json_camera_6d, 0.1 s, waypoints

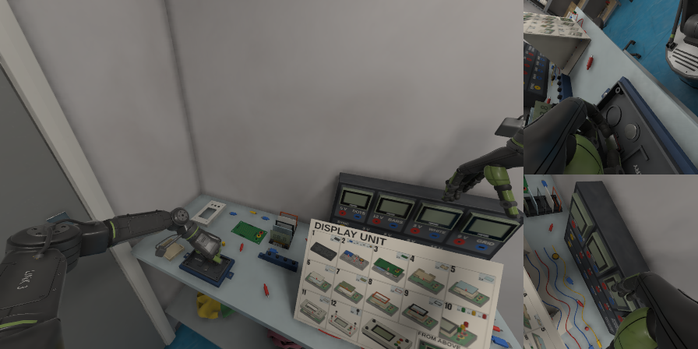R 507 69 420, 3 99 15, -9 -15 99, 96, tips 15 -12 123, 21 106 124, 4 106 125, -13 107 122, -28 104 102. L -190 332 689, 7 75 66, -91 -22 35, 9, tips 18 -30 107, 18 -62 108, 6 -45 64, -10 -42 58, -22 -41 52. Base. Head 19 28. Camera 628, 0 -88 -47
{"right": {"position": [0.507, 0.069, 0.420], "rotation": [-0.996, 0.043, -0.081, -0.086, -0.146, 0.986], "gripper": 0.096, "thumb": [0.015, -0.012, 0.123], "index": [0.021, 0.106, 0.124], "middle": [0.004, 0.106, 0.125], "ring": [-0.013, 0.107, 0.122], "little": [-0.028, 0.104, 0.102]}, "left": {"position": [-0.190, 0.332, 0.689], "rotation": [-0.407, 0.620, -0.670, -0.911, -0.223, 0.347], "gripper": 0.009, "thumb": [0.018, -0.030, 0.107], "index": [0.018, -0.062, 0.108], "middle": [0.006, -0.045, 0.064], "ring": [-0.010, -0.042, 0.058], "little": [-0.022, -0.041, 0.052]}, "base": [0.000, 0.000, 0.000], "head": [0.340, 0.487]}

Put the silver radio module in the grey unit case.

{"right": {"position": [0.506, 0.069, 0.420], "rotation": [-0.996, 0.043, -0.081, -0.086, -0.145, 0.986], "gripper": 0.096, "thumb": [0.015, -0.012, 0.123], "index": [0.021, 0.106, 0.124], "middle": [0.004, 0.106, 0.125], "ring": [-0.013, 0.107, 0.122], "little": [-0.028, 0.104, 0.102]}, "left": {"position": [-0.191, 0.333, 0.688], "rotation": [-0.411, 0.616, -0.672, -0.909, -0.223, 0.352], "gripper": 0.009, "thumb": [0.017, -0.029, 0.107], "index": [0.018, -0.063, 0.108], "middle": [0.006, -0.045, 0.064], "ring": [-0.011, -0.042, 0.057], "little": [-0.021, -0.041, 0.052]}, "base": [0.000, 0.000, 0.000], "head": [0.340, 0.487]}
